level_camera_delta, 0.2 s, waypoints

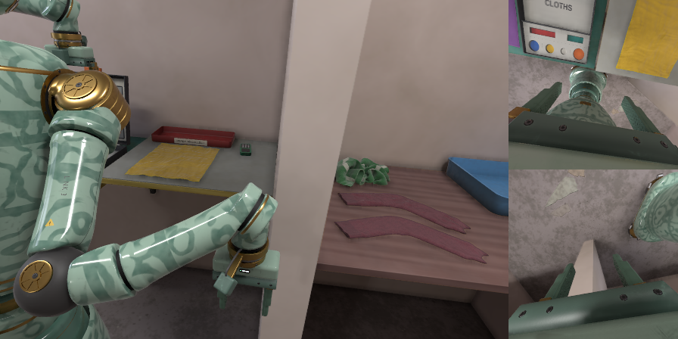R 11 460 381, 1 100 0, -99 1 15, 70. L -499 176 837, 0 100 0, 99 0 -15, 110. Base. Camera 499, 3 42 91, 100 -7 0

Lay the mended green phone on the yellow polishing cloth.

R500500500 L501500499 B531520471
